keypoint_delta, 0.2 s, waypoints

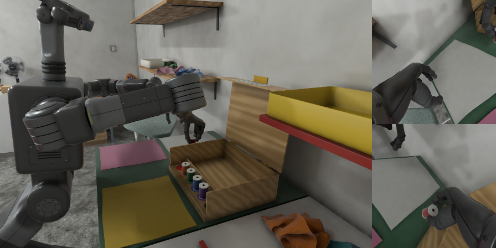R 29 399 965, 0 100 0, 75 0 66, 24, tips 16 25 124, 25 65 126, 7 64 125, -10 42 56, -22 41 51. L -60 384 1190, 0 100 0, -98 0 -20, 49, tips 15 -15 125, 24 -79 125, 6 -79 125, -10 -40 66, -22 -39 60. Base. Camera 492, 0 32 95, 100 1 0

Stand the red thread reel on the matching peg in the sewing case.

R492463490512500510489500491t502513497i499492498m500496498r500499501l501498501 L500500500504500501496500499t500500500i500500500m500500500r500500499l500500500 B501501500
